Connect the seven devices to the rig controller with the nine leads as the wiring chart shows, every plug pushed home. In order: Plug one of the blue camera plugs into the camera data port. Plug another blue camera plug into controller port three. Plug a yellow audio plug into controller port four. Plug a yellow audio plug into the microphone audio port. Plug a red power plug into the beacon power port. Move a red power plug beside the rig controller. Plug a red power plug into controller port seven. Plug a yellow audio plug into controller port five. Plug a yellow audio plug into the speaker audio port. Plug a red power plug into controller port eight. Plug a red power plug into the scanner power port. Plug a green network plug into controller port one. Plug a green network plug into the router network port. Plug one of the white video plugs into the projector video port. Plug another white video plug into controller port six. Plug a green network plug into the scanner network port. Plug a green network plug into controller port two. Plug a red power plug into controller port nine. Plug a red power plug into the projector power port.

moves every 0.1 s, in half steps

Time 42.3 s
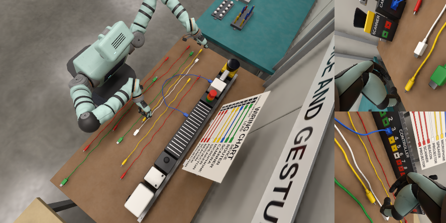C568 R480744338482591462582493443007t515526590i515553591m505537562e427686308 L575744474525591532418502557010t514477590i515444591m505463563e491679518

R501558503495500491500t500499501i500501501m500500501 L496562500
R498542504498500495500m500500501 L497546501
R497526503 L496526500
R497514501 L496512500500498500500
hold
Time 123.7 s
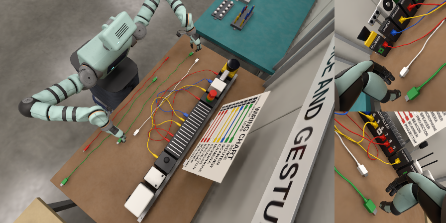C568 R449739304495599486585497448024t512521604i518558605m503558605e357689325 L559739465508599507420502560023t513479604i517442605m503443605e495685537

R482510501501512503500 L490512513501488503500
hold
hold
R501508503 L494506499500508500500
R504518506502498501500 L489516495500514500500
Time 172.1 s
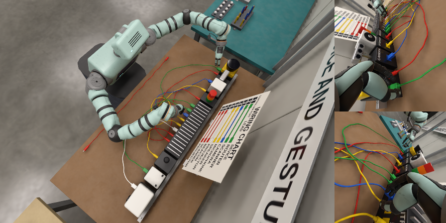C568 R527733337512599488570500571020t514523604i518556605m504556605e448723306 L594733435523597502504497600020t514477605i518444606m503444606e542711507

R444498455501504503500 L481496513500452491500
R479498484
L501500503500498500500
hold
hold
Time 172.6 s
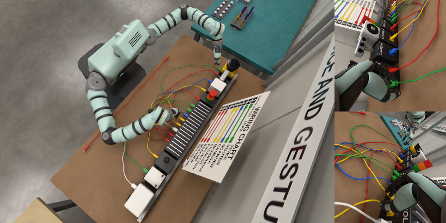C568 R522734334510599489571501570020t513523605i518555605m504555605e441723302 L593734437525597506489497599020t513477604i518444606m503444606e537706512

L496494500
hold
Lt500501500i500499500m500501499
Lt500508502i499491502m500507495
Lt499520502i497479501m501518480
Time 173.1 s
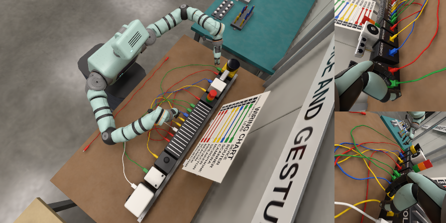C568 R522733334510599488571501570020t513523605i518555605m504555605e441722303 L593733436525597506490497599025t513481606i518438607m503449602e537706512

Lt500528499i496472498m501518467
Lt500525497i495477496m502511466
Li497487497m501502478
Lt500508498
Lm500499496
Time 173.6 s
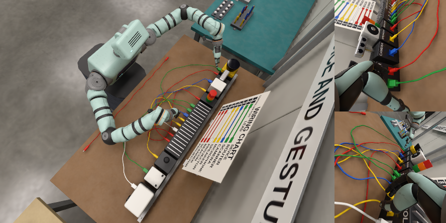C568 R522733334510599488571501570020t513523605i518555605m504555605e441722303 L593733436525597506490497599060t513510603i513411604m505463563e537706512

hold
Rt500499500i500502501
Rt499492501i499510502m500493495
Rt500480502i498521502m501482480
Rt500472499i496528498m501482466
Rt501475497i496523496m502491469
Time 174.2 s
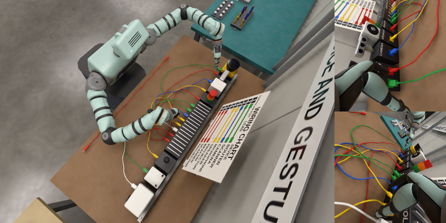C568 R522733334510599488571501570039t512505607i516576607m504538585e441722303 L593733436525597506490497599061t513511603i513411604m505463562e537706512

Rm501499479
Rt500492498m500500490
hold
Rm500500498
Rm500500499
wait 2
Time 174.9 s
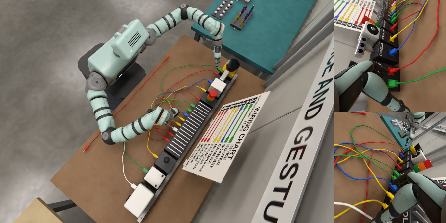C568 R522733334510599488571501570061t513489603i513589604m505536563e441722303 L593733436525597506490497599061t513511603i513411604m505463562e537706512

R486492492498508499500t500508501i500491500 L495490502501494498500t500492501i500505502
R472486479496518498500t500512498i500484492 L492486507501488498500t500488497i500509499
R445486457495530498500t500515491i500483487 L484486515500478496500t500486491i500511495
R422492440492540498500t500512487i500489488 L480490519502468492500t500488487i500512488
R419496437490546498500t500510489i501490494 L480494519502462492500t500490490i500511488
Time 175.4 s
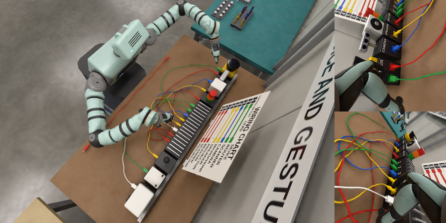C568 R509732323508598481587503550033t513507595i513568592m505536563e427719298 L591731440527595512470497595035t513493594i513428597m505463562e533702516

R429500443492548498500t501511494i501490499 L484500517503460493500t500489494i500510492
R439502450491548500500t501511497i501489500 L486502516503460493500t501490498i501510497
R444502455491548500500t501511499i500495500e441482499 L487502514502462492500t501490499i501509499
R443502456489548499500i500498500 L487502514502466492500t501494499i500502499
R444502455489548499500t500501499i501495498m500500499 L486500516502470495500t500493498i501508497m500500498
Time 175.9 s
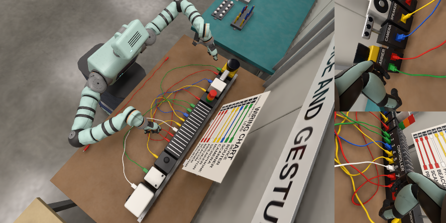C568 R493733309498595470600504505013t514522590i514558591m505536563e406712297 L587733444528593523438499579015t514479590i514439591m505463562e528698519

R446500455490546498500t499495500i500498500 L486500516502476496500t500502500i501505500m500501500
R445502457492546498500t500499500 L486502516502480496500t500502500m500500501
R444502455491546500500t501503500 L486502516502482496500t501500501m500500501
R446504455489546499500t501504500m500500501 L486504516500482496500t501497500
R446508455490544498500t500504499i501495498m500501500 L488508517500482496500t500493498i501508497m500500499
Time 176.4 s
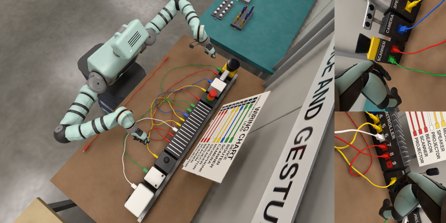C568 R477734296486593466592500462012t514522590i514556591m505536562e392705300 L584734448526592529424501565011t515478590i515445591m505463562e526696520

R446510455492540498500t501512496i503487494m500500498 L489510515502484496500t500499500i499500500m500500501
R455508464494532499500t500502500i500498500m500501500 L490508513501486498500m500500501
R467504476496522500500t500498501i499505502m500500501 L491504509501488498500i499496502
R482502487497512501500
L497498501500498500500
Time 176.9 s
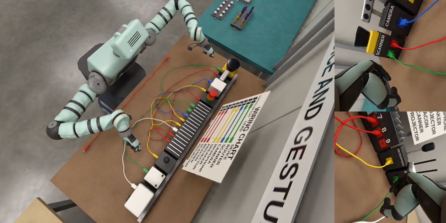C568 R469737289479591466582498442009t514524590i515555591m505537562e385702303 L582736451525591532418502558010t514477591i514445592m505463563e526695520

L499498502
hold
hold
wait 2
R499496502 L498498504
hold
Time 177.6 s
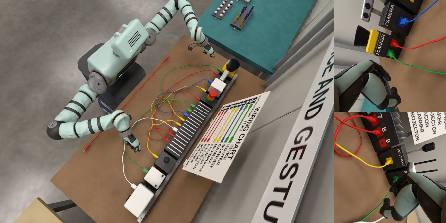C568 R469736289478591466582498443010t514524590i515555591m505537562e386702303 L583736451525591532418502557010t514477591i514445592m505463563e525695520

hold
hold
B498498500
B491494500
B481488500
B471481501
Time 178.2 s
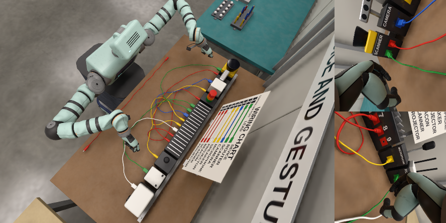C568 R465737289478591466582498443010t514524590i515555591m505537562e380702303 L579737451524591532418501557010t514477591i514445592m505463563e520694520

L488490501 B462475501
B455470501
B451467501
R498500499 B448466501
B447465501
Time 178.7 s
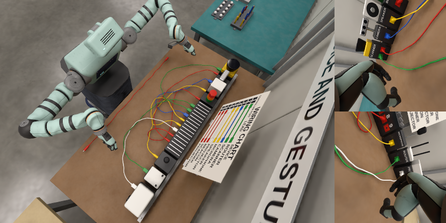C568 R438736290479591465582498443010t514524590i515555591m505537562e351702304 L551736453525591532418502557010t514477591i514445592m505463563e490695522

B448466501
B451468501
R502498501 B456471501
B464476501
B473482500
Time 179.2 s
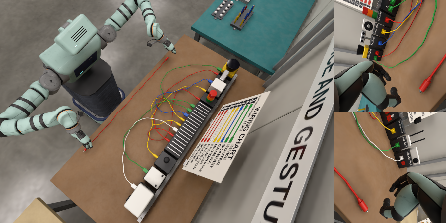C568 R407736291479591465582497443010t514524590i515555591m505537562e322702304 L519736454525591533418502557010t514477591i514445592m505463563e460695523

B482488500
hold
hold
hold
hold
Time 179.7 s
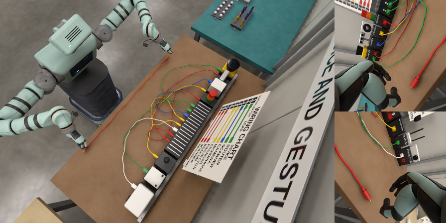C568 R401737291478591466582498443010t514524590i515555591m505537562e317702304 L513737454524591533418502557010t514477591i514445592m505463563e455695523

hold
hold
hold
hold
hold
